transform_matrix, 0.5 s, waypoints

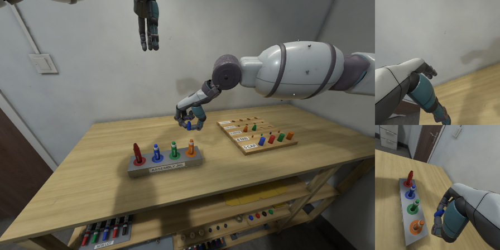R 654 -225 981, -1 0 -100, 82 58 -1, 7, tips 24 37 133, 27 73 135, 9 55 79. L 818 -144 1276, 0 0 -100, -100 0 0, 119, tips 22 14 152, 30 -130 154, 6 -130 154. Base. Camera 257 -37 1262, 78 -36 -52, -41 -91 0
right matrix: -0.579 0.815 -0.013 0.654 0.816 0.579 -0.003 -0.225 0.005 -0.013 -1.000 0.981; gripper: 0.007; thumb: 0.024 0.037 0.133; index: 0.027 0.073 0.135; middle: 0.009 0.055 0.079
left matrix: 0.000 -1.000 0.000 0.818 -1.000 0.000 0.001 -0.144 -0.001 0.000 -1.000 1.276; gripper: 0.119; thumb: 0.022 0.014 0.152; index: 0.030 -0.130 0.154; middle: 0.006 -0.130 0.154
base: 0.000 0.000 0.000

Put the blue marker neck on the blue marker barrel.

right matrix: -0.580 0.815 -0.010 0.656 0.815 0.580 0.003 -0.099 0.008 -0.007 -1.000 0.989; gripper: 0.000; thumb: 0.025 0.040 0.132; index: 0.027 0.069 0.133; middle: 0.009 0.056 0.079
left matrix: 0.000 -1.000 0.000 0.819 -1.000 0.000 0.000 -0.144 0.000 0.000 -1.000 1.276
